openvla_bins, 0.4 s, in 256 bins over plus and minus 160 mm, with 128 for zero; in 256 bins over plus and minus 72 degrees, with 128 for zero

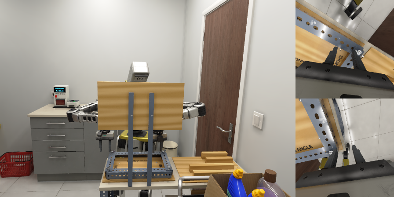R -276 332 1271, -3 98 17, -100 -2 -6, 45. L 62 339 1283, -3 97 23, 93 -6 37, 45. Base. Camera 631, 3 -98 -17

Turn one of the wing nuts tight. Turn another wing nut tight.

150 126 141 128 128 128 103 146 125 147 128 128 128 104 128 128 128
